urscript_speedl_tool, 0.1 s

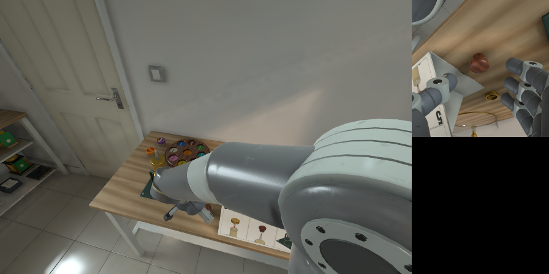R -18 627 354, 28 91 30, -58 -9 81, 70, tips 0 -47 175, 30 45 178, 0 46 178, -30 45 178. Base. Camera 723, 0 62 78, 100 0 0

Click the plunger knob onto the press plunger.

speedl(in_tool([0.003, 0.002, 0.006, 0.00, 0.00, -0.02]), a=5)
rq_move(137)
set_thumb([0.000, 0.000, 0.000])
set_index([0.000, 0.000, 0.000])
set_middle([0.000, 0.000, 0.000])
set_ring([0.000, 0.000, 0.000])
set_base([0.000, 0.000, 0.00])
